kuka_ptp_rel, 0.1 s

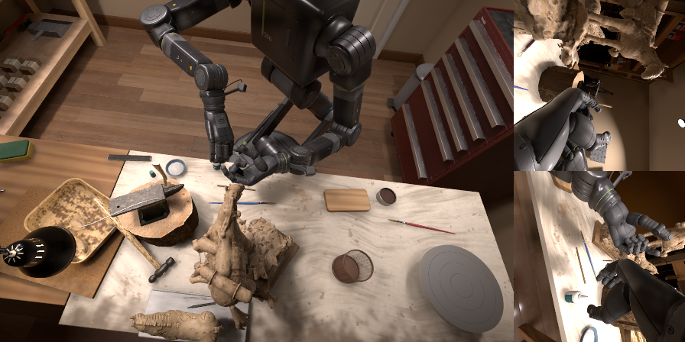R joints 78 12 -86 105 52 -61 9, 408 127 114, 32 -5 -95, 14 99 0, 50, tips 15 15 124, 21 79 125, 4 80 125, -12 80 122, -27 82 109. L joints -13 14 12 126 89 -22 75, 433 240 237, 49 -60 63, -86 -24 44, 27, tips 15 -18 124, 15 -76 125, 6 -43 75, -10 -40 67, -22 -39 59. Torso joints 287. Camera 613 511 785, -34 -33 -88, -77 63 6

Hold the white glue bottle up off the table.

R: GRIP(50.1)
